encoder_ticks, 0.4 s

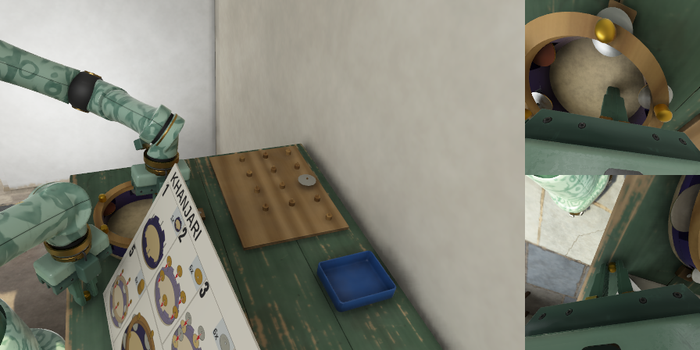R joints 93 15 -108 94 -120 84 -98, 446 -33 14, 0 0 -100, 45 89 0, 15. L joints 57 30 -52 85 105 -123 28, 510 190 14, -7 -11 -99, 83 55 -12, 0. Torso joints 331. Base. Camera 781 -471 676, -6 78 -62, 99 13 6
3101,2220,821,3112,681,3009,936,15,2702,2393,1460,3019,3248,644,2366,0,331,0,0,2048

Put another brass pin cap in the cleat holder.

3116,2221,827,3116,692,3020,930,32,2692,2389,1464,3010,3233,655,2350,0,330,0,0,2048
